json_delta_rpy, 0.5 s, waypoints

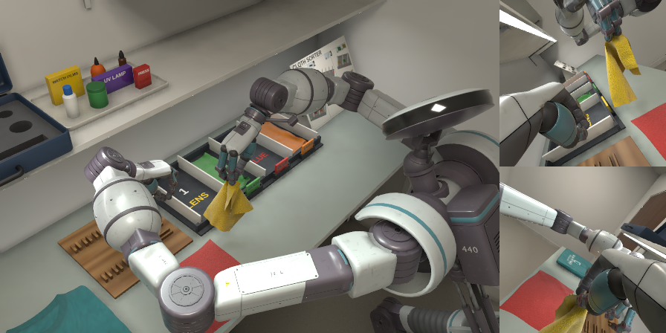R 563 269 288, 0 25 -97, -3 97 25, 0, tips 21 49 153, 30 66 155, 6 62 153. L 745 377 170, 1 -21 -98, -4 98 -21, 4, tips 19 -52 152, 30 -64 151, 6 -90 154. Base. Camera -143 965 1131, 53 -57 -63, -72 -69 2

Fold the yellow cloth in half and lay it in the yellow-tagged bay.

{"right": {"position": {"x": -19.2, "y": -60.7, "z": -2.1}, "rotation": {"roll": -3.0, "pitch": 0.0, "yaw": 0.4}, "thumb": {"thumb_x": 3.3, "thumb_y": 24.4, "thumb_z": -10.0}, "index": {"index_x": -0.7, "index_y": -17.1, "index_z": -7.3}, "middle": {"middle_x": 0.3, "middle_y": -5.3, "middle_z": -2.7}}, "left": {"position": {"x": -43.7, "y": -14.0, "z": 3.0}, "rotation": {"roll": 0.4, "pitch": -2.6, "yaw": 0.6}, "grip": 0.01, "thumb": {"thumb_x": 1.8, "thumb_y": -3.1, "thumb_z": -0.8}, "index": {"index_x": -0.3, "index_y": 6.4, "index_z": -2.8}, "middle": {"middle_x": 0.0, "middle_y": -0.1, "middle_z": 0.0}}, "base": {"forward": 0.8, "left": 0.0, "turn_left": 0.0}}
